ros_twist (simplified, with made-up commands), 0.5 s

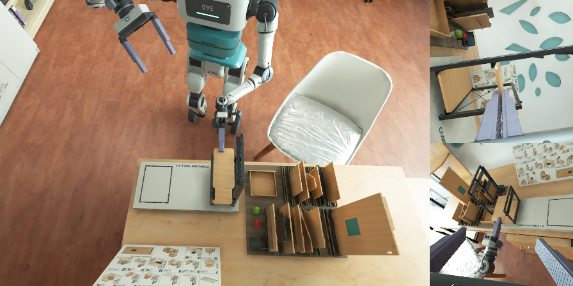R 505 -71 502, 38 65 -66, 35 -76 -55, 128. L 626 222 171, 96 29 0, 0 0 100, 4. Base. Camera 1044 310 1108, -43 -12 -90, -31 95 2

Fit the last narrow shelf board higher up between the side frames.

right_twist: {linear: {x: 0.000, y: 0.000, z: 0.000}, angular: {x: 0.00, y: 0.00, z: 0.00}}
right_gripper: {position: 0.128}
left_twist: {linear: {x: 0.072, y: 0.023, z: -0.006}, angular: {x: 0.00, y: 0.00, z: 0.00}}
left_gripper: {position: 0.000}
cmd_vel: {linear: {x: 0.000, y: 0.000}, angular: {z: 0.000}}
